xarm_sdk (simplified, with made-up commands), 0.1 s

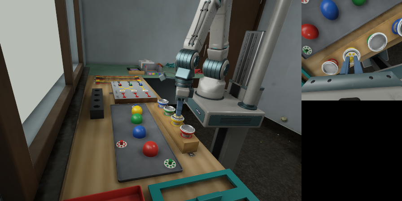R 312 234 107, 0 -1 -100, -27 -96 1, 11. Camera 525 828 408, -13 -91 -39, -99 11 8
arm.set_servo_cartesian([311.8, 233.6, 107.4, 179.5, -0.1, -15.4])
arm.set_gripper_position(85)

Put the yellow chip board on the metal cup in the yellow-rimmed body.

arm.set_servo_cartesian([311.6, 233.5, 98.0, 179.6, -0.1, -15.4])
arm.set_gripper_position(62)
